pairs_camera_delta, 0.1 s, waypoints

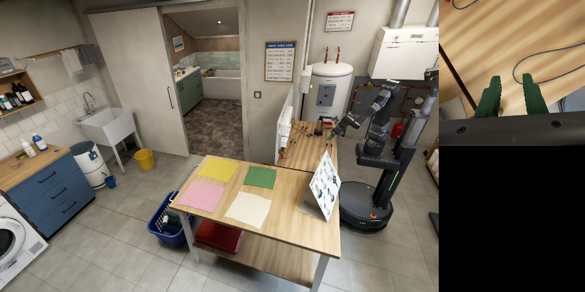R 908 -60 1776, -30 65 70, 78 -25 57, 27. Base. Camera 1252, -9 -82 -56

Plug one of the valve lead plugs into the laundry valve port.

position x=+50 y=-2 z=+73 rotation rx=+7.0 ry=+22.8 rz=+12.0 | base forward=+0 left=-1 turn_left=+0.0
